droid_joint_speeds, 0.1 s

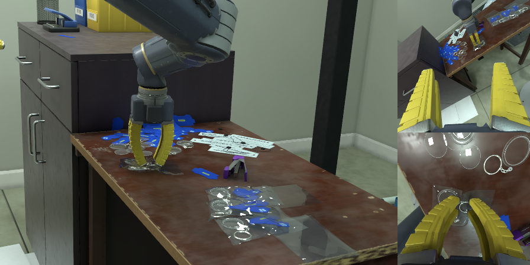R joints 67 4 -94 57 -131 87 -15, 653 20 12, -1 1 -100, 71 -70 -1, 20. L joints 22 82 -59 137 -1 -23 -127, 448 287 219, 70 -54 -46, -70 -62 -35, 110. Camera -325 -728 450, 81 51 -28, 55 -84 5

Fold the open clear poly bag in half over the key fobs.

[0.00, -0.02, 0.01, -0.06, 0.04, 0.02, -0.06, 0.90, -0.01, 0.00, 0.00, 0.00, -0.01, 0.01, 0.01, 0.00]
